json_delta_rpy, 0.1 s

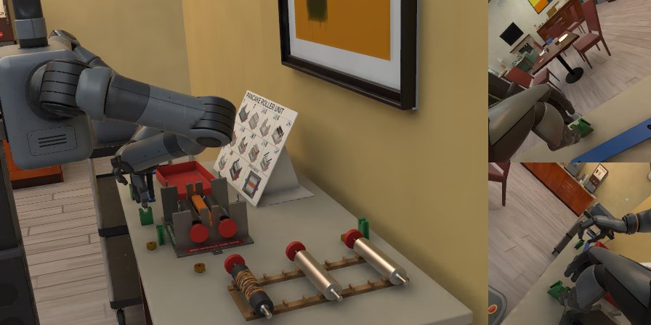R 271 142 68, 1 0 -100, 3 100 0, 30, tips 17 23 123, 26 70 125, 6 70 125, -15 70 121. L 286 367 67, 1 -1 -100, 100 -3 1, 29, tips 17 -24 123, 26 -70 124, 6 -70 125, -15 -70 121. Base. Camera -25 -1446 666, 34 89 -31, 92 -38 -8

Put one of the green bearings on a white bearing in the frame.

{"right": {"position": {"x": 0.3, "y": 0.5, "z": -2.6}, "rotation": {"roll": 0.0, "pitch": 0.0, "yaw": -0.2}}}
